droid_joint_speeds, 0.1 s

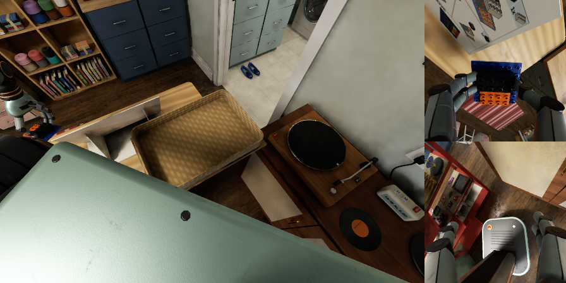R joints -42 2 81 69 -22 36, 170 -175 765, 48 34 -81, 0 -92 -39, 126, tips 0 -75 146, 12 74 147, -12 74 147. L joints -14 79 46 82 -82 -29, 213 790 1081, -25 0 -97, -94 -25 24, 57, tips 0 38 145, 12 -37 146, -12 -36 146. Torso joints 926. Base. Camera 111 26 1669, 44 17 -88, 37 -93 0

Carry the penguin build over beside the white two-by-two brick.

[0.01, 0.01, -0.01, 0.02, 0.00, 0.00, 0.00, 0.000, 0.000, 0.000, 0.000, 0.000, 0.000, 0.000, 0.000, 0.000, -0.09, 0.04, 0.04, 0.08, 0.03, 0.03, 0.66, 0.000, 0.000, 0.000, 0.000, 0.000, 0.000, 0.000, 0.000, 0.000, 0.000, -0.022, 0.001, 0.04]
